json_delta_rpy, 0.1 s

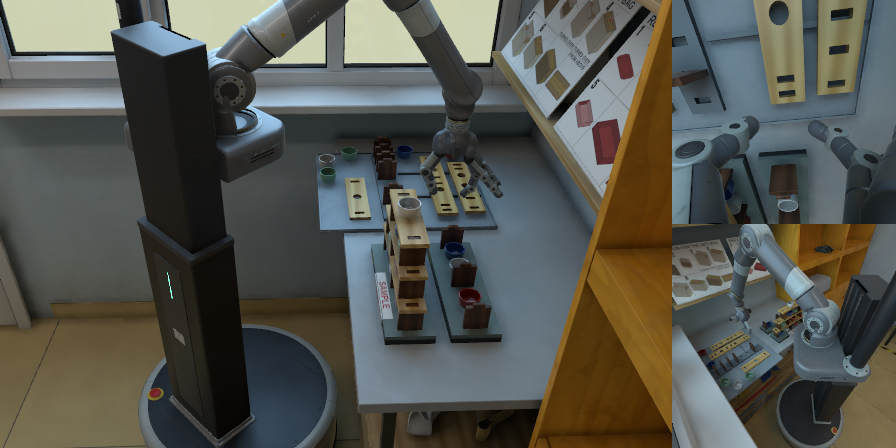R 516 -321 105, -4 -3 -100, 62 -78 0, 58, tips 0 -42 176, 30 125 157, 0 40 178, -30 125 157. Base. Camera -738 -1117 1015, 59 57 -58, 70 -71 1

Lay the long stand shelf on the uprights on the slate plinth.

{"arm": {"position": {"x": 18.5, "y": 18.7, "z": -5.7}, "rotation": {"roll": 0.4, "pitch": -0.4, "yaw": 1.6}}}
